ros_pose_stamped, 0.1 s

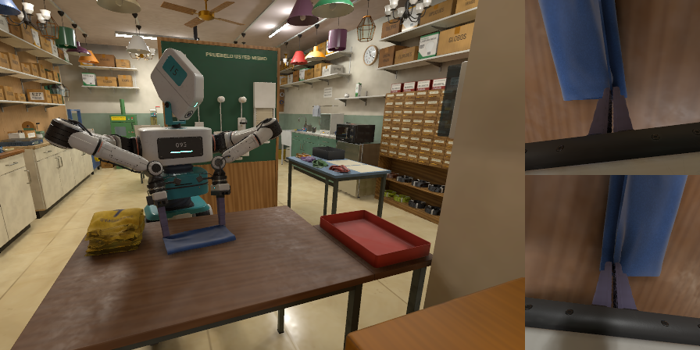R 363 -128 836, 28 6 -96, 96 -2 28, 4. L 369 104 836, 27 -7 -96, -96 2 -27, 4. Base. Camera 1370 -261 1306, -85 48 -24, 49 87 0
right_pose: {position: {x: 0.3632, y: -0.1281, z: 0.8356}, orientation: {x: 0.704, y: 0.696, z: 0.123, w: 0.076}}
right_gripper: {position: 0.0042}
left_pose: {position: {x: 0.3686, y: 0.1039, z: 0.8355}, orientation: {x: -0.689, y: 0.711, z: -0.121, w: 0.075}}
left_gripper: {position: 0.0041}
base: {forward: 0.0000, left: 0.0000, turn_left: 0.000}

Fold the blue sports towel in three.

right_pose: {position: {x: 0.3597, y: -0.1282, z: 0.8343}, orientation: {x: 0.705, y: 0.696, z: 0.115, w: 0.066}}
right_gripper: {position: 0.0122}
left_pose: {position: {x: 0.3650, y: 0.1039, z: 0.8354}, orientation: {x: -0.690, y: 0.712, z: -0.112, w: 0.067}}
left_gripper: {position: 0.0121}
base: {forward: 0.0000, left: -0.0001, turn_left: 0.000}
